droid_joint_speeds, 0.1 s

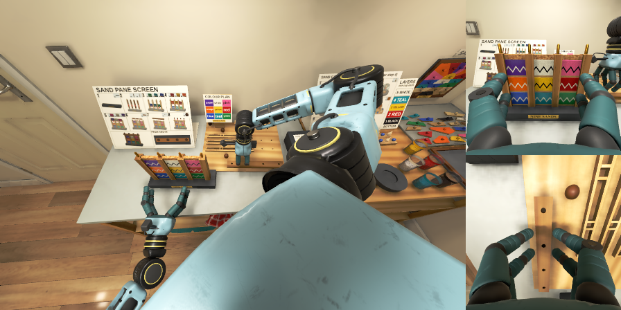R joints 45 89 -79 121 -109 62 -94, 325 -372 63, -1 1 -100, 66 -75 -1, 28, tips 18 -22 131, 19 22 131, -19 22 131, -19 -22 131. L joints 20 37 -80 106 77 31 42, 398 -55 149, 65 -75 8, -75 -66 0, 110, tips 19 63 131, 19 -63 131, -19 -63 131, -19 63 131. Torso joints 769. Base. Head -49 55. Camera 100 -55 658, 38 -42 -82, -75 -66 0

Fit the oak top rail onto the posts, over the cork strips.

[-0.04, -0.01, -0.03, -0.06, -0.02, -0.07, -0.03, 0.75, 0.000, 0.000, 0.000, 0.000, 0.000, 0.000, 0.000, 0.000, 0.000, 0.000, 0.000, 0.000, 0.00, 0.00, 0.00, 0.00, 0.00, 0.00, 0.00, 0.02, 0.000, 0.000, 0.000, 0.000, 0.000, 0.000, 0.000, 0.000, 0.000, 0.000, 0.000, 0.000, 0.000, 0.000, 0.000, 0.00, 0.00, 0.00]
